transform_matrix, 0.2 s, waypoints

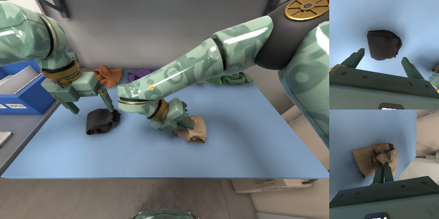R 437 -82 840, 1 -74 -68, -1 -68 74, 5. L 476 236 890, 0 -1 -100, 8 -100 1, 105. Base. Head 0 50. Camera 240 0 1167, 64 0 -77, 0 -100 0
right matrix: 1.000 -0.009 0.009 0.437 0.001 -0.675 -0.738 -0.082 0.012 0.738 -0.675 0.840; gripper: 0.005
left matrix: 0.997 0.076 0.000 0.476 0.076 -0.997 -0.009 0.236 -0.001 0.009 -1.000 0.890; gripper: 0.105
base: 0.000 0.000 0.000
head: -0.001 0.873

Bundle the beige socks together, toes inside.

right matrix: 1.000 -0.026 -0.011 0.439 -0.026 -0.675 -0.738 -0.073 0.011 0.738 -0.675 0.851; gripper: 0.000
left matrix: 0.997 0.076 0.000 0.475 0.076 -0.997 -0.009 0.236 0.000 0.009 -1.000 0.890
